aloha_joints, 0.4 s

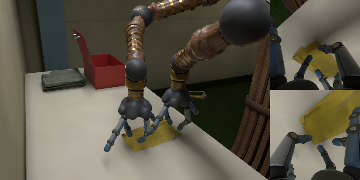R joints 38 73 -113 98 69 -71 -44, 627 -133 49, 0 0 -100, -36 93 0, 34, tips 0 -28 177, 141 0 162, 0 26 177, -145 0 158. L joints 0 80 -121 104 71 -64 33, 423 -149 49, 0 0 -100, -19 98 0, 35, tips 0 28 177, 145 0 158, 0 -26 177, -140 0 163. Torso joints 453. Base. Camera 965 577 575, -39 -84 -38, -91 42 2
[-0.005, 1.393, -2.110, 1.815, 1.234, -1.111, 0.575, 0.18, 0.000, 0.028, 0.177, 0.145, 0.000, 0.158, 0.000, -0.026, 0.177, -0.140, 0.000, 0.163, 0.663, 1.274, -1.971, 1.708, 1.200, -1.234, -0.769, 0.18, 0.000, -0.028, 0.177, 0.141, 0.000, 0.162, 0.000, 0.026, 0.177, -0.145, 0.000, 0.158, 0.453, 0.000, 0.000, 0.000]

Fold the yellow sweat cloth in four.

[-0.023, 1.369, -2.132, 1.778, 1.214, -1.085, 0.575, 0.14, 0.000, 0.030, 0.178, 0.146, 0.000, 0.157, 0.000, -0.030, 0.179, -0.146, 0.000, 0.158, 0.652, 1.245, -1.989, 1.675, 1.174, -1.210, -0.774, 0.20, 0.000, -0.030, 0.179, 0.146, 0.000, 0.157, 0.000, 0.030, 0.179, -0.146, 0.000, 0.157, 0.454, 0.000, 0.000, 0.000]
